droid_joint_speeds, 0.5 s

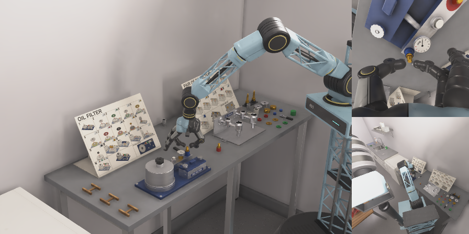R joints -10 54 -27 90 18 40 5, 785 -146 89, -2 -17 -99, 91 -42 5, 16, tips 0 -22 157, 30 99 174, 0 17 160, -30 99 174. Torso joints 609. Base. Camera 1492 1868 1209, -28 -87 -41, -95 30 1

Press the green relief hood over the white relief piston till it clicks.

[0.04, -0.22, -0.03, 0.35, 0.00, -0.13, -0.05, 0.72, 0.000, -0.011, 0.000, 0.000, 0.027, -0.021, 0.000, 0.015, 0.002, 0.000, 0.027, -0.019, 0.000, 0.000, 0.000, 0.000]
